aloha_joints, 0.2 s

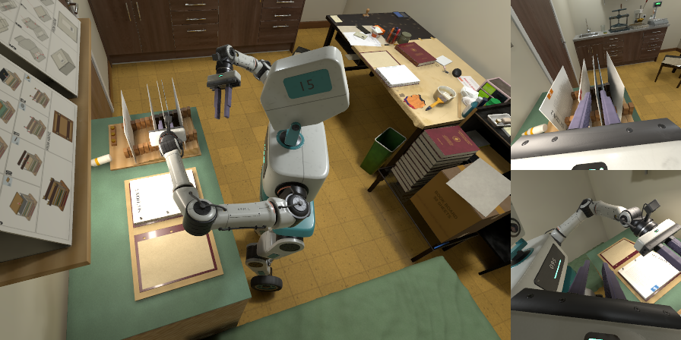R joints 79 69 -43 117 -36 74 -5, 328 -117 386, -7 89 -45, 87 -16 -46, 30. L joints 105 21 -103 88 -63 18 -13, 567 -145 272, 33 -85 -42, -93 -36 0, 24. Torso joints 373. Base. Camera 244 692 1151, -6 -59 -80, -99 -5 12
[1.840, 0.367, -1.800, 1.539, -1.108, 0.323, -0.224, 0.18, 1.374, 1.197, -0.743, 2.037, -0.622, 1.285, -0.096, 0.24, 0.373, 0.000, 0.000, 0.000]

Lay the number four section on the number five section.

[1.836, 0.359, -1.801, 1.532, -1.109, 0.321, -0.224, 0.12, 1.373, 1.197, -0.744, 2.037, -0.622, 1.284, -0.095, 0.24, 0.373, 0.000, 0.000, 0.000]
